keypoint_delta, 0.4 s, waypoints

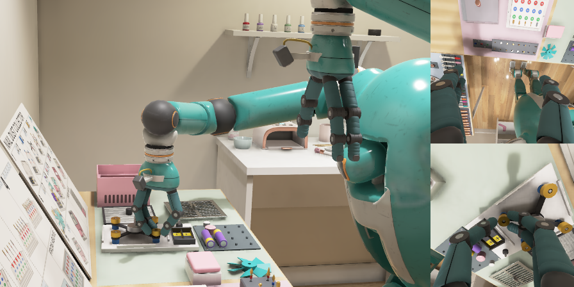R -102 437 1182, 0 100 1, -91 -1 41, 16, tips 0 -17 145, 12 16 146, -12 16 145. L 161 163 834, 0 100 0, -25 0 97, 126, tips 0 75 145, 12 -74 147, -12 -74 147. Base. Camera 481, 1 21 98, 100 -4 0

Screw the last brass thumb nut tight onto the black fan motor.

R500499502498500530500501469t500500500i500500500m500500501 L500500500 B500500500
